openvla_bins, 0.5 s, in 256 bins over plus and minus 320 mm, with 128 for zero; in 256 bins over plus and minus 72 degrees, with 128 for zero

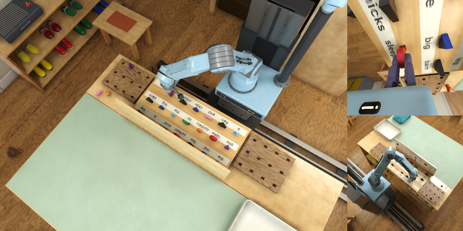R -20 -126 1449, 7 37 93, -56 78 -27, 11. Base. Camera 1342, -6 -37 -93

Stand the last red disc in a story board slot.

128 130 133 128 128 128 0 128 128 128
